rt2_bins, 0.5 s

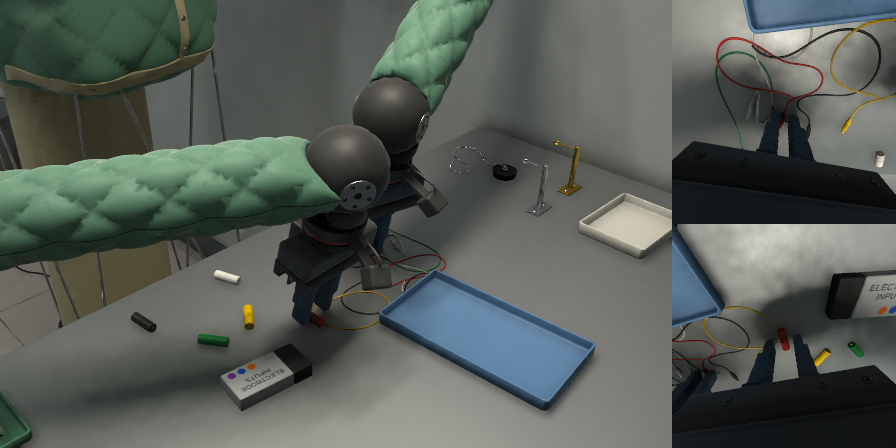R 700 -201 24, -26 1 -97, -4 -100 0, 26. L 666 -53 20, -18 6 -98, -31 -95 0, 13. Camera 1164 -688 552, -56 64 -52, 75 66 0

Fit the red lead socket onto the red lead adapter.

0 128 128 123 128 128 128 195 128 128 123 128 128 128 224
